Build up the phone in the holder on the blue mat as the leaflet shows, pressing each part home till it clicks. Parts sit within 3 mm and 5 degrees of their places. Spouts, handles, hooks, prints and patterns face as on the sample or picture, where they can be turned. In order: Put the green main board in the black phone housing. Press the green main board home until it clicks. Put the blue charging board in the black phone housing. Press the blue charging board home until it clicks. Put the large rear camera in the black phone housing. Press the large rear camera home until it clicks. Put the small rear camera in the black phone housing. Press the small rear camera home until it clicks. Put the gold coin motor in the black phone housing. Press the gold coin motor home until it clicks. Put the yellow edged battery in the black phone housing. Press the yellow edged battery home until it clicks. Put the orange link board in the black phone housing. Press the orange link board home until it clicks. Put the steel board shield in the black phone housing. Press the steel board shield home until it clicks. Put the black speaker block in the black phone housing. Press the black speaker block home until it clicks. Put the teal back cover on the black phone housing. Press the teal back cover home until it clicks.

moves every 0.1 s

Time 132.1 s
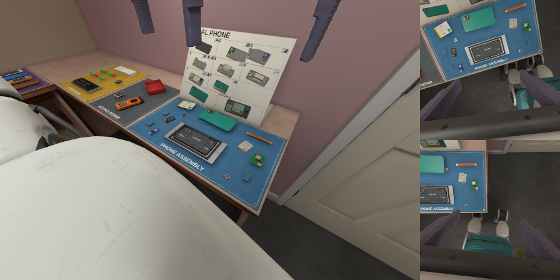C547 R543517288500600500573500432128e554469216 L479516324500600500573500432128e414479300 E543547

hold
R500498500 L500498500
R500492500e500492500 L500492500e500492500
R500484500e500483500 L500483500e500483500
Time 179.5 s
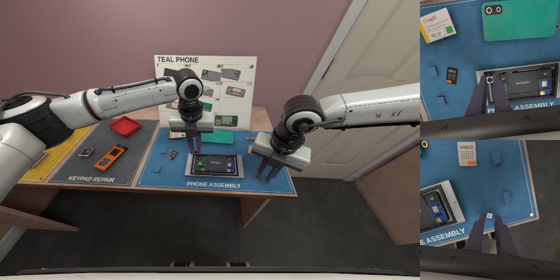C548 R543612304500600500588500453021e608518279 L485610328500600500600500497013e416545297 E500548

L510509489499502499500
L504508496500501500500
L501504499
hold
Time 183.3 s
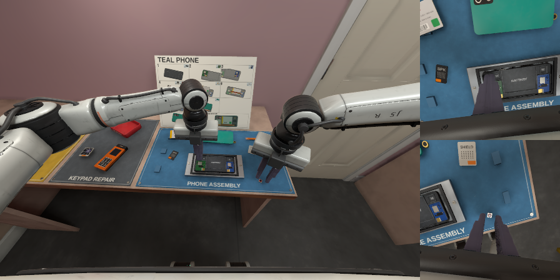C548 R543612304500600500588500453021e608518280 L487614325500600501600500496000e417548297 E500548

hold
hold
L500517500
L500521500
L499521500
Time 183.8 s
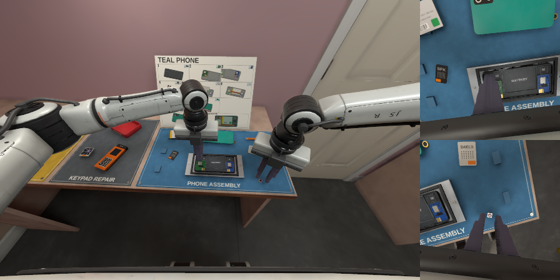C548 R543612304500600501588500453021e608518280 L487614326500600501600500496000e418548298 E500548

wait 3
L500521500
hold
R500501503
hold
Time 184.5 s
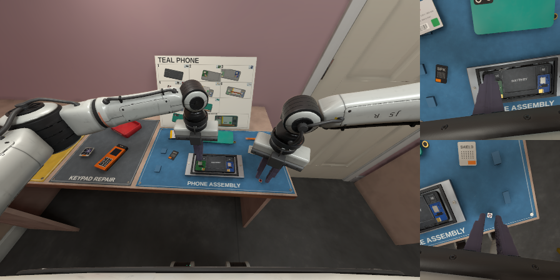C548 R543612304500600501588500453021e608518280 L487614326500600501600500496000e418549298 E500548

hold
hold
R500510503499499500500 L500506500
R500518503 L500492500
R500516502 L500490500
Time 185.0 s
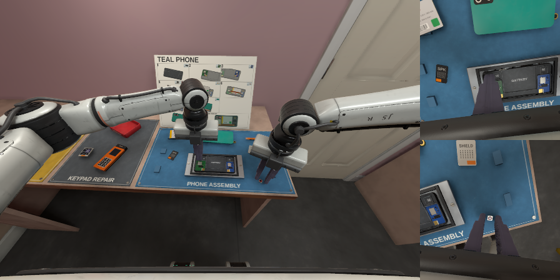C548 R543616304500600499589500454021e607519280 L487613325500600500600500496000e418548296 E500548

R500508499 L500493499
R500504500
hold
R500502500
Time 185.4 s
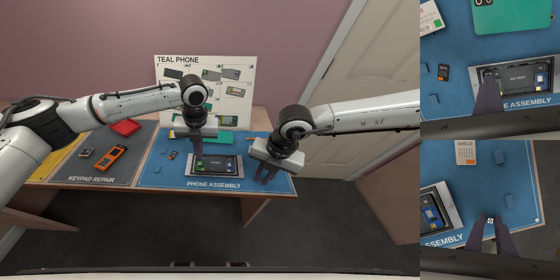C548 R543618304500600500589500454021e607521281 L487611325500600500600500496000e418547297 E500548

R500501499500500500487
hold
hold
hold
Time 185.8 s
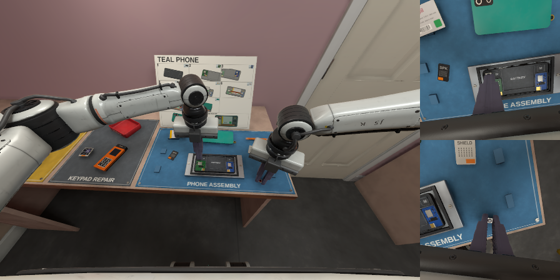C548 R543619304500600500589500454011e607521281 L487611325500600500600500496000e418547297 E500548

R500500500 L498499501500499500540
R500497500 L492496508500498500540
R499493501500499500500 L483493516500498500540e490492498
R492488504500498500500 L474493524500497500540
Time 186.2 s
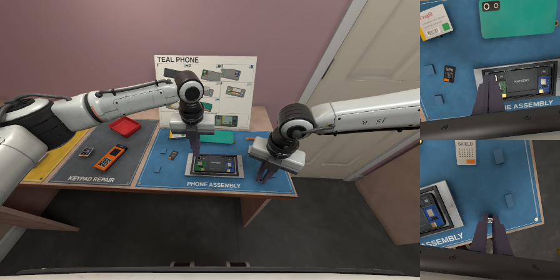C548 R542617304500600500589500454010e607520281 L483610328500600500600500498010e415545296 E500548

R483484507500496500500 L467494530500496500540
R471484513500493500500e474489516 L463496534500495500540
R461488517500490500500 L463497534500495500531
R455492519500489500500 L464498534500495500500
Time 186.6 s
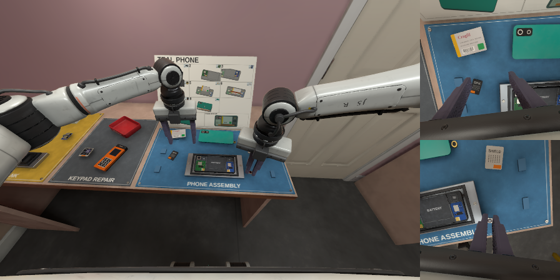C548 R531611310500600500593500464010e597517287 L468608342500600499600500505081e410544295 E500548

R454495519500489500500 L464498534501495500500
R454497520500489500500 L465498533501495500500
R454499520501489501500 L468498530501496500500
R455501520501489501500e457506513 L476498523500497501500
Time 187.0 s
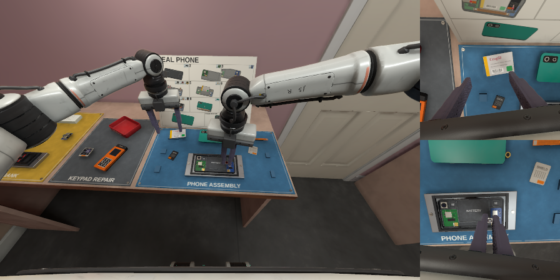C548 R510609318500600499598499480010e578519296 L453607356501600500599499512081e410543295 E500548

R457503519501489500500 L483498516500498501500
R463505516501491500500 L491499508
R471507513500493501500 L497500503501499500500
R483507508500496501500
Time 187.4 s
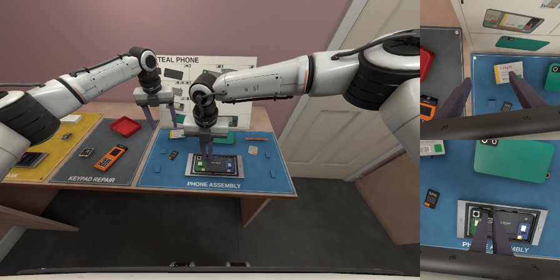C548 R494611325501600499600499494010e561523299 L448606361501600499599500514081e411542295 E500548

R493507504
R498505502
hold
hold
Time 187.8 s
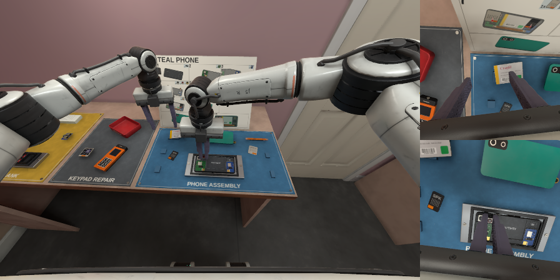C548 R492613326500600499600500495010e558525300 L448606361500600500599500514081e411542295 E500548

hold
R500500500
hold
R500500499
R500500497
R500499498
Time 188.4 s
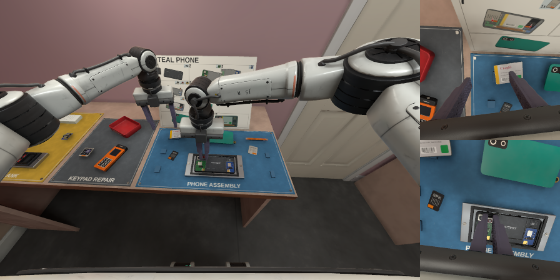C548 R492613325500600500600500495010e559525300 L448606361500600500599500514081e411542295 E500548

hold
hold
R500500501500499500500
R500501502
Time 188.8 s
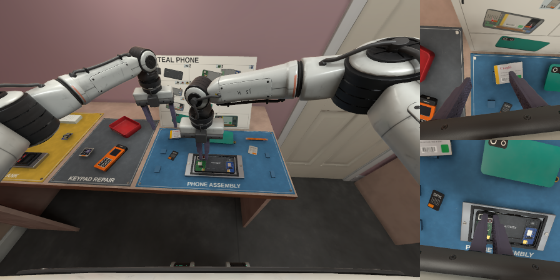C548 R492613326500600500600500496010e559525300 L448606361500600500599500514081e411542295 E500548

R500502501
R500502500
R500502500
R500501500500500500506
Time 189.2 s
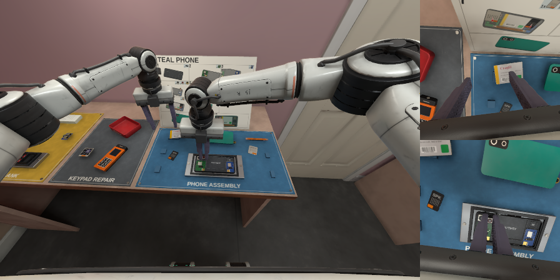C548 R492614326500600500600500496010e559525300 L448606361500600500599500514081e411542295 E500548

hold
hold
hold
hold
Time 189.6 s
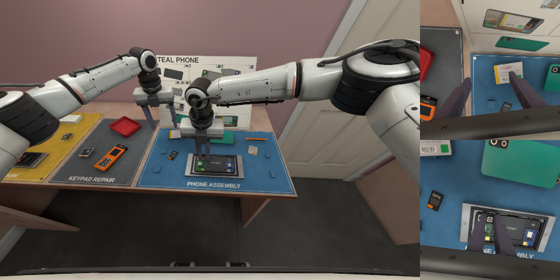C548 R492614326500600500600500496016e559525300 L448606361500600500599500514081e411542295 E500548

hold
hold
R501499497
R502497495500500500484
hold
